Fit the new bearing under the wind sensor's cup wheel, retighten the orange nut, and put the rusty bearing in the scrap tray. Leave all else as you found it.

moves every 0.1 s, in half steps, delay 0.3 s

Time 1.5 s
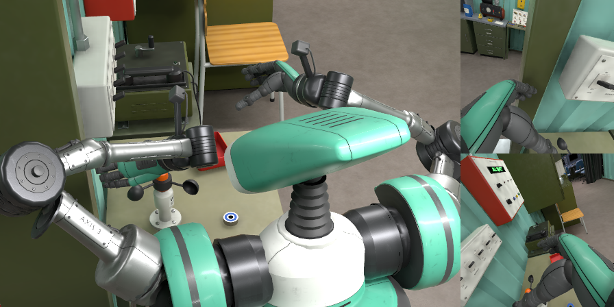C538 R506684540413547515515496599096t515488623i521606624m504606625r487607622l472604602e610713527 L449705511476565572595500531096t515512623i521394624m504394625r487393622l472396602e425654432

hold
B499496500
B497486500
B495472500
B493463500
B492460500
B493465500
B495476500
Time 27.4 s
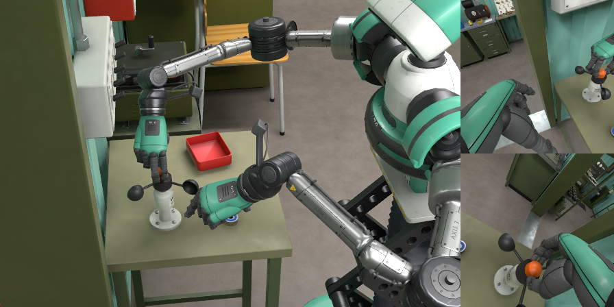C538 R456753558500600500497500400026t515526624i524567625m506567625r490543556l478542551e522704629 L490728497494591542599500513072t515512623i515394624m506456574r490460567l479461560e581710428

R501498498500596500500r500499504l500499504
R501498498499596502500r500499503l500499503e505506507
R500498500500600503500m500501501r500498504l500500502
R500500500502608501500i500500501
R498498499502616501500l501500502
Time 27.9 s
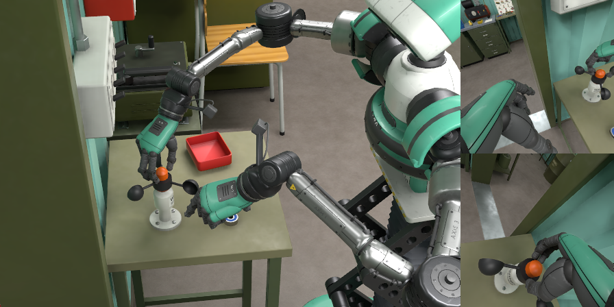C538 R457753558501600500422501437037t514521624i524573625m506572625r490541561l478540555e527701641 L490728497494591542599500513072t515512623i515394624m506456574r490460567l479461560e581710428

R498498499502620501500r500500502e467502423
R498498499502622501500l500500502
R500498500503622500500t501504501i500494500m500494500r500501502l500500502
R503500500501622498500e477508384
R503500500503604500500t500505500i500493499m500494499
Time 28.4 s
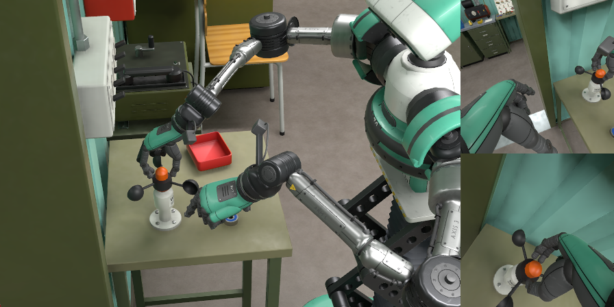C538 R456753558500600499404500529037t514520624i524573626m506573626r490539565l479539558e521703627 L490728497494591542599500513072t515512623i515394624m506456574r490460567l479461560e581710428

R503498500503570500500t500506500m500496500
R503500500501522498500t501509498i499495499m500496499r500500499
R502500501501470498500t502522493i498490497m500490496r500500497l500500498
R500500503500426497500t504533486i497483494m499483492
R500500503500398497500t503529489i498485495m499485494r500500497l501500497e512488598
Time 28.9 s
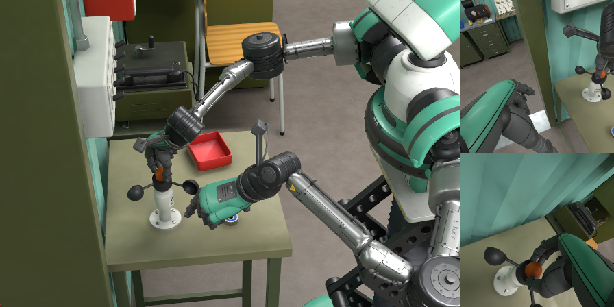C538 R456753558499600500447500585025t515526625i524565625m506566626r490540567l479539559e518704608 L490728497494591542599500513072t515512623i515394624m506456574r490460567l479461560e581709428

R500500503498384499500r500500497
R500500503498380499500t501525491i499486496m500488495l501501498
R500500503498380499500t500522493i499489497m501490496r500500497l500500498e533494590
R500502503498382499500t500518495i499491498m501492497l500500498
R502502501498386499500t499513496i499493498m501494498r499500497l500500498e525486554
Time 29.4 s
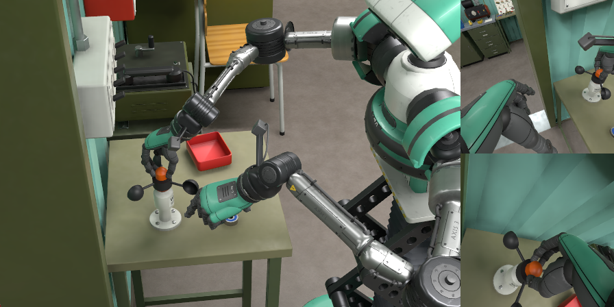C538 R456753558500600500404500528021t516528624i523564625m505564625r491540562l479540556e520703624 L490728497494591542599500513072t515512623i515394624m506456574r490460567l479461560e581710428

R499502502497394500500t499510497i499494498m500495498l500501498
R499502502497402500500t499507498i499496499m500496499r500501498l500501498
R499502502498404499500t499509498i499495499m500495498r500501498
R499500502498404499500t500514496i498493498m500493497r500501499l500501499
R499500502498404499500t500511497i499494498m500495498
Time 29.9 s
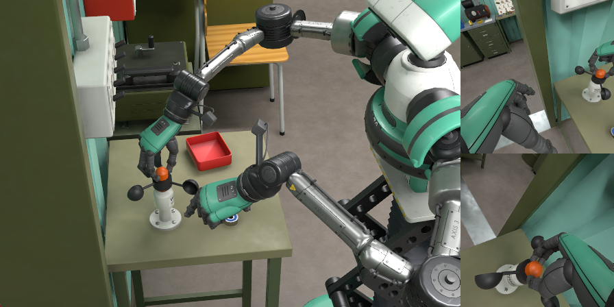C538 R456753558500600501428500431023t515527624i524564625m506565625r490540558l479541552e527701640 L490728497494591542599500513072t515512623i515394624m506456574r490460567l479461560e581710428

R499500502498408499500t500502500i500499500m500499500l500500501
R499500502498422499500t500499500i500501500m500501500r500499501l500499501e476504436
R500500500498454499500t499498500i500501500m500502500
R500500500498482499500t499498500i500502500m500502500
Rt499498500i500502500m500503500
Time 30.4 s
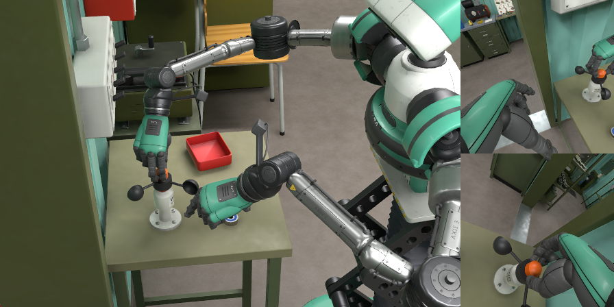C538 R456753558500600501497501400025t516526624i524566625m506566625r490541557l478541552e522705629 L490728497494591542599500513072t515512623i515394624m506456574r490460567l479461560e581710428

Rt499495500i500506500m500505500r500500502l501500501
Rt500496500r500500503l501498503
Rm500503500r500499504
R500500500500506500500r500500502l501498503
R500500500500516500500r500500502l500500502
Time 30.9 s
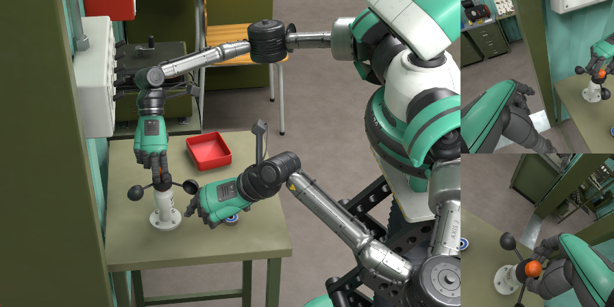C538 R456753558500600500504500400035t515521624i524571625m507572625r490540560l479540554e521705627 L490728497494591542599500513072t515512623i515394624m506456574r490460567l479461560e581709428

R502500501500544500500i499500500r500500502l500500502
R502500501502576501500r500500502e524486564
R503500503502596501500r500500502l500500502
R503498500499598502500
R501498498499596502500r500500502
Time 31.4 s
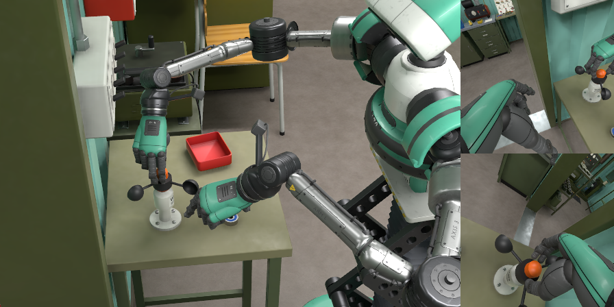C538 R456753558500600500484500401037t515521624i524573625m507573625r490539563l479538557e523705630 L490728497494591542599500513072t515512623i515394624m506456574r490460567l479461560e581709428

R500498497500596500500r500501501l500501501
R500498500500598500500
R500498500500604500500
R499498502502612501500
R498500499502620501500
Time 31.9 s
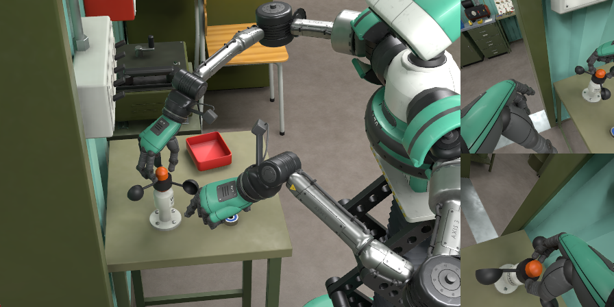C538 R457753558501600500416501445037t515520624i523573625m507573625r490540566l478539559e527700641 L490728497494591542599500513072t515512623i515394624m506456574r490460567l479461560e581709428

R498500499502622501500
R498500499503622500500t500505500i500496500m500495500e469508393
R500498500503622500500
R503498500503606500500t500505500i500495500m500495500
R506498500501570498500t500499500i500495500m500495500
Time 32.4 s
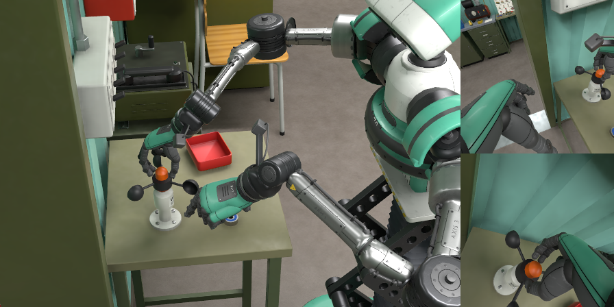C538 R456753558500600499408500539037t515521624i523572625m506573625r490540566l478539560e521702627 L490728497494591542599500513072t515512623i515394624m506456574r490460567l479461560e581709428

R504500501501522498500t500501500i501500500m499500500
R502500501501470498500t501512498i500496499m500496499r500500499l501500499e502492528
R502500501501426498500t503527491i499489496m499489495r500500497l501500497
R500500503500398497500t504539483i497481494m499481492
R500500503498384499500i497482494r500500497l500500497e521488604
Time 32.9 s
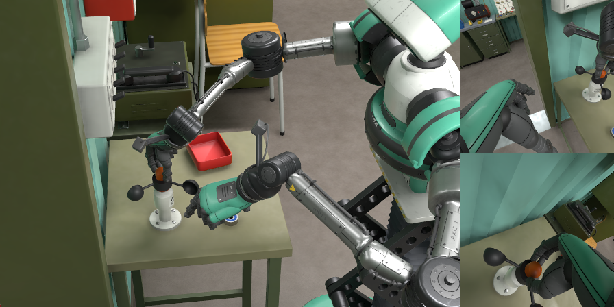C538 R456753558500600500440500580026t515526624i524567625m506566625r490540566l479539559e518703610 L490728497494591542599500513072t515512623i515394624m506456574r490460567l479461560e581710428

R497500503498380499500t502535485r500500497l500500498
R499500502498380499500t501531487i498484495m501486494l500500498
R499500502498382499500t500527490i499487496m501489495r500500497l501501498e532496573
R499500502498386499500t498520493i499491497m501492497l501501498e525488554
R499500502497394500500t497516495i499492498m501493498r499501497l500501498
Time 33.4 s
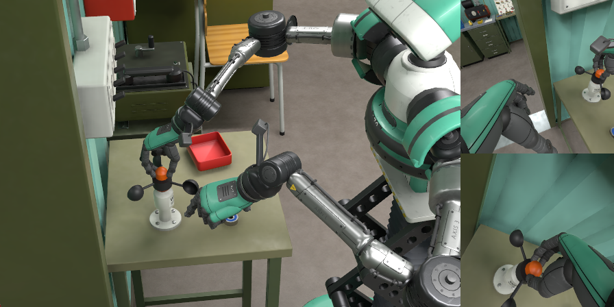C538 R457753558501600501400501497021t517529624i523565625m505564624r491540561l479539555e523701633 L491728497494591542599500513072t515512623i515394624m506456574r490460567l479461560e581710428

R499500502497402500500t497513496i499494498m501494498l500500498
R499500502497406500500l500500498
R499502502498406499500t498513497m500494498r500501499l500501499
R499500502498406499500t498509498i499496499m500496499
R498500499498410499500t500503500i500499500m500499500l500500501e475512441
